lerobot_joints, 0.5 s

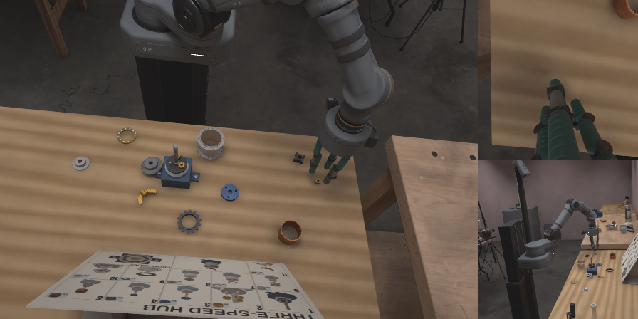R joints -47 -5 42 91 -14 52 -13, 433 454 58, 4 4 -100, 79 -62 0, 36. Torso joints 775. Base. Camera 868 162 795, -52 9 -85, -3 99 12
{"j1.pos": -46.9, "j2.pos": -5.2, "j3.pos": 41.5, "j4.pos": 90.6, "j5.pos": -13.9, "j6.pos": 51.9, "j7.pos": -13.3, "grip.pos": 28, "t1.pos": 774.7, "forward.pos": 0.0, "left.pos": 0.0, "turn_left.pos": 0.0}

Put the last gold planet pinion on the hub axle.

{"j1.pos": -46.9, "j2.pos": -5.3, "j3.pos": 47.3, "j4.pos": 82.7, "j5.pos": -16.1, "j6.pos": 58.3, "j7.pos": -16.9, "grip.pos": 28, "t1.pos": 774.8, "forward.pos": 0.0, "left.pos": -0.1, "turn_left.pos": 0.0}
